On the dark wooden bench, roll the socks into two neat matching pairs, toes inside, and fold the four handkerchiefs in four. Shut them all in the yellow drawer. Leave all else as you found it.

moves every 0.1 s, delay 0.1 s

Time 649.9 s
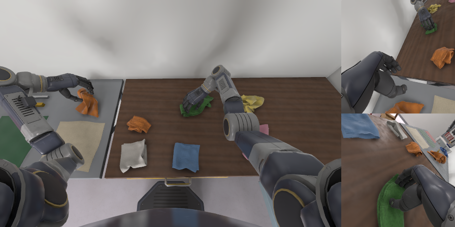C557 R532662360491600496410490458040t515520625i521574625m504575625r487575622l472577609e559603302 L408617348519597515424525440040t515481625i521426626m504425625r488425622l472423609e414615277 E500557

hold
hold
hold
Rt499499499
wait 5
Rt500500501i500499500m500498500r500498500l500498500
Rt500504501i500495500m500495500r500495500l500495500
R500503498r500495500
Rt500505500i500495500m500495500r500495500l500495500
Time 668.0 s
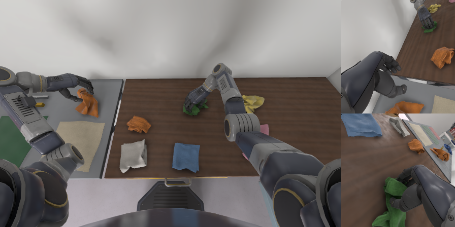C558 R535661360496600498409496458035t516526623i521573625m504578625r487574622l472576609e559604301 L408617348519597515424525440040t515481625i521426626m504425625r488425622l472423609e414615277 E500557

Rt500502500i500498500r500497500l500497500
R501498499m500499500r500496500l500496500
Rt499496501m500499500
Rt499497501r500498500l500498500
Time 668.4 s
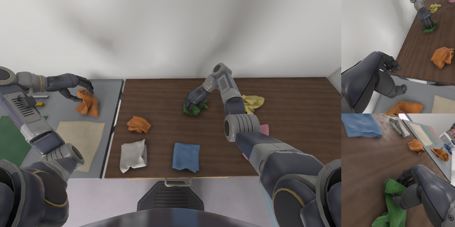C558 R535661360496600498409496458026t516531623i521570625m504575625r487570622l472572609e559604301 L408617348519597515424525440040t515481625i521426626m504425625r488425622l472423609e414615277 E500557

Rt499497501
Rt500497501i500501500r500499500l500499500
hold
R500498499
hold
Rt500499500
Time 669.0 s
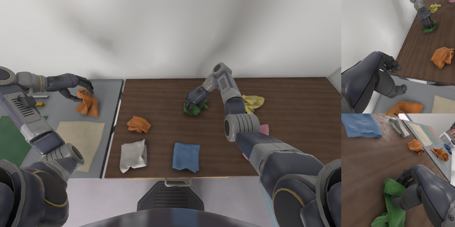C558 R535660360496600498409496458031t515526624i521571625m504574625r487568622l472571609e559604301 L408617348519597515424525440040t515481625i521426626m504425625r488425622l472423609e414615277 E500557

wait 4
R500499498
hold
hold
R501500498
hold
hold
R501497499
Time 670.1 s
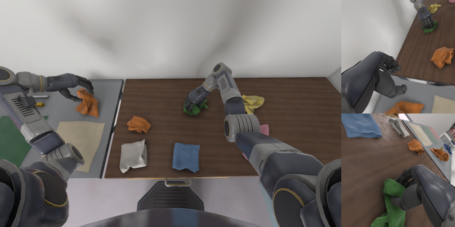C558 R535660360496600498409496458031t515526624i521571625m504574625r487568622l472571609e559604301 L408617348519597515424525440040t515481625i521426626m504425625r488425622l472423609e414615277 E500557

R500494499
R500491498
R500490498
R500489498499499501500
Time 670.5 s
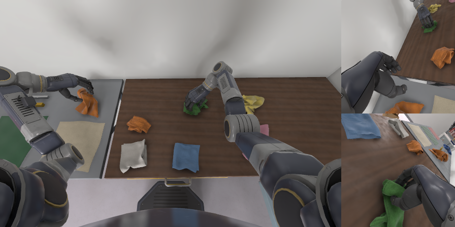C558 R535658360496600498409496458031t515526624i521571625m504574625r487568622l472571609e559604300 L408617348519597515424525440040t515481625i521426626m504425625r488425622l472423609e414615277 E500557

R499487498
R498486498500501500500
R497485497500502500500t500493500i500504500m500501500r500507500l500507500
R496486496500504500500t500492500
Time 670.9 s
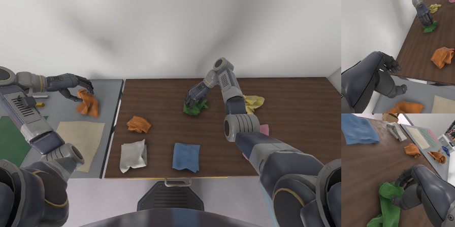C558 R534652360496600497409495459032t515526624i521571625m504574625r487569622l472571609e559605300 L408617348519597515424525440040t515481625i521426626m504425625r488425622l472423609e414615277 E500557

R495488496500506500500r500506500
R495490496500506501500
R496491496500504501500
R497493497500503500500
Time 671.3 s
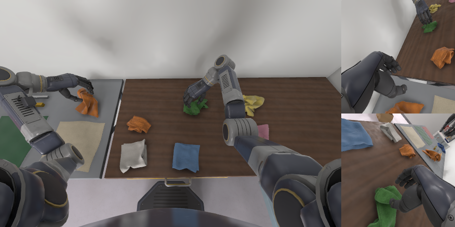C558 R531647359495600498406494466041t515518624i521575625m504575625r487576622l472577609e558608298 L408617348519597515424525440040t515481625i521426626m504425625r488425622l472423609e414615277 E500557

R497495497500503500500
hold
hold
hold
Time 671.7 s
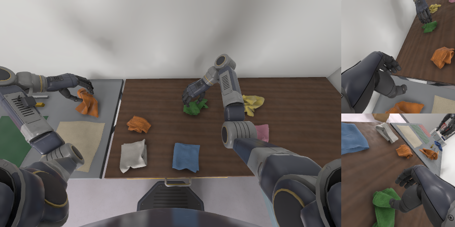C558 R530646358495600498405495469042t515518624i521575625m504575625r487576622l472577609e558609297 L408617348519597515424525440040t515481625i521426626m504425625r488425622l472423609e414615277 E500557

R500499500500501498500
R500499501501502496500
R500500502501502496500
R500501502501503496500
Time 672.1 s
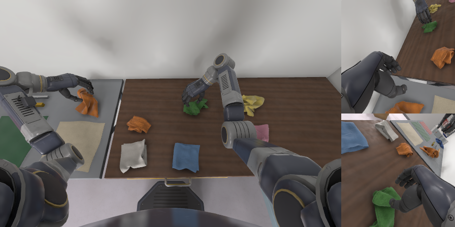C558 R530646359499600499404499471042t515518624i521575625m504575625r487576622l472577609e558609297 L408617348519597515424525440040t515481625i521426626m504425625r488425622l472423609e414615277 E500557

R499501502502503494500
R499502502502504493500
R499502503501504493500
R499503503501504492500
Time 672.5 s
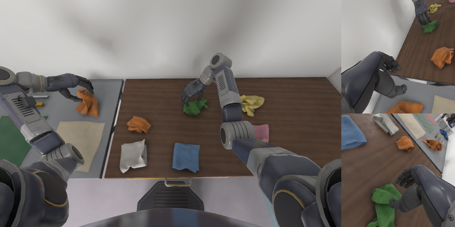C558 R530647360509600500403509476042t515518624i521575625m504575625r487576622l472577609e556609297 L408617348519597515424525440040t515481625i521426626m504425625r488425622l472423609e414615277 E500557

R499504503502505491500
R499504503503506490500
R499505503503506489500
R499506502502506489500
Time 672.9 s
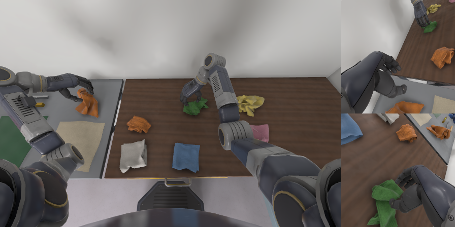C558 R530649362524597502404525485042t515518624i521575625m504575625r487576622l472577609e555609296 L408617348519597515424525440040t515481625i521426626m504425625r488425622l472423609e414615277 E500557

R498506501502506489500
R498506501503506490500
R499507500502505491500
R500507499501503493500
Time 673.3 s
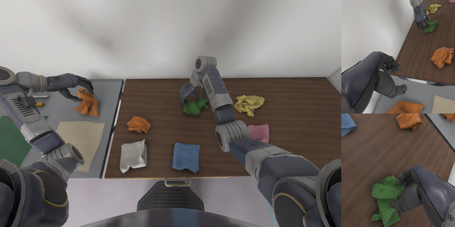C558 R530652363540592502408540494042t515518624i521575625m504575625r487576622l472577609e553610296 L408617348519597515424525440040t515481625i521426626m504425625r488425622l472423609e414615277 E500557

R500507499501501496500
R500507498501500497500
R500506499500500497500
R500506499500500498500
